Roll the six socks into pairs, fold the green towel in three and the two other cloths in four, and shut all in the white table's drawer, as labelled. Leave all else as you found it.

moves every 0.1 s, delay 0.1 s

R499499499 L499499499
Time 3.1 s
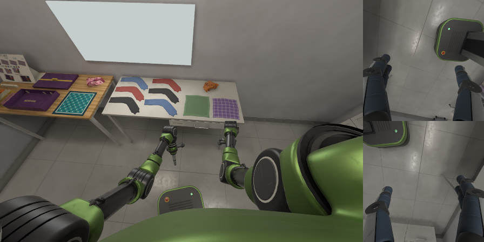C557 R585735340500600500481500598126t500425646i512574647m488574647e558652279 L484732329500600500519500402126t500575645i512426647m488426647e454648269 E489557

B501500500
B505501499
B510502498
B515503496
B519504495
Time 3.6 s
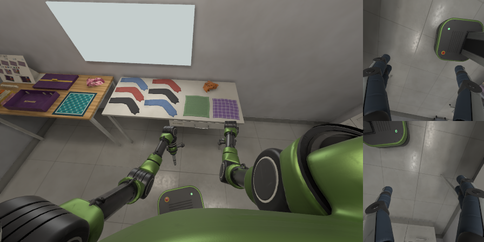C557 R584735341500600500481500598126t500425646i512574647m488574647e558652280 L484732329500600500519500402126t500575645i512426647m488426647e454648270 E489557

B524505494
B529506493
B534506492
B538507491
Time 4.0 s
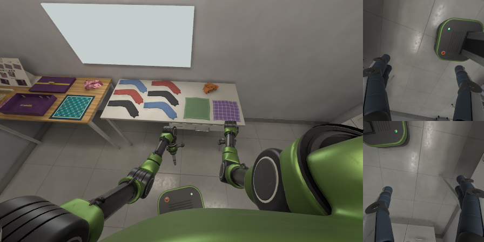C557 R585735341500600500481500598126t500425646i512574647m488574647e557652281 L484732329500600500519500402126t500575645i512426647m488426647e454648271 E489557

B542508490
B545509489
L499500499 B549509489
B552510488
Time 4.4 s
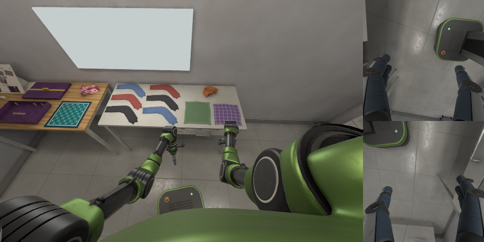C557 R585735341500600500481500598126t500425646i512574647m488574647e558652280 L484732329500600500519500402126t500575645i512426647m488426647e454648269 E489557

B555511487
B557511486
B560511486
B561511486
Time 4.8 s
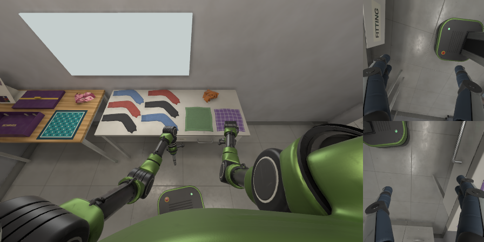C557 R585735341500600500481500598126t500425646i512574647m488574647e558652279 L484732329500600500519500402126t500575645i512426647m488426647e454648269 E489557

B563512485
B564512485
B565512485
B564512485
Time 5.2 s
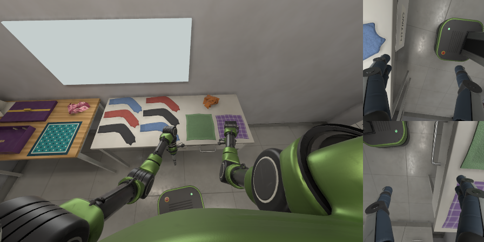C557 R585735341500600500481500598126t500425646i512574647m488574647e557652282 L484732329500600500519500402126t500575645i512426647m488426647e453648272 E489557

B564513484
B564513484
B563512485
B562511486
